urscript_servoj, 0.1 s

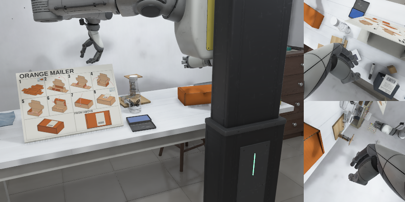R joints 47 50 -107 128 -51 -82 28, 492 -124 971, 93 -30 -20, 31 95 0, 23, tips 15 31 134, 25 70 136, 6 70 135, -11 71 132. L joints 58 73 -60 113 77 -83 -65, 617 408 1032, 39 57 -72, 29 67 68, 24, tips 15 -31 134, 25 -70 135, 7 -71 135, -11 -71 131. Torso joints 798. Base. Camera -796 560 1263, 89 -31 -32, -34 -94 -3
servoj([0.8159, 0.8754, -1.8666, 2.2336, -0.8940, -1.4308, 0.4914]) # right
rq_move(198) # right
set_thumb([0.015, 0.031, 0.134]) # right
set_index([0.025, 0.070, 0.136]) # right
set_middle([0.006, 0.070, 0.135]) # right
set_ring([-0.011, 0.071, 0.132]) # right
servoj([1.0182, 1.2687, -1.0552, 1.9697, 1.3488, -1.4500, -1.1406]) # left
rq_move(197) # left
set_thumb([0.015, -0.031, 0.134]) # left
set_index([0.025, -0.070, 0.135]) # left
set_middle([0.007, -0.071, 0.135]) # left
set_ring([-0.011, -0.071, 0.131]) # left
set_torso([0.798])
set_base([0.000, 0.000, 0.0000])

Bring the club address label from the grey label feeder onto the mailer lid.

rq_move(197) # right
set_thumb([0.015, 0.030, 0.134]) # right
set_middle([0.007, 0.070, 0.135]) # right
servoj([0.9893, 1.3235, -1.0581, 1.8863, 1.3791, -1.4102, -1.4344]) # left
rq_move(196) # left
set_thumb([0.015, -0.030, 0.134]) # left
set_middle([0.007, -0.070, 0.135]) # left
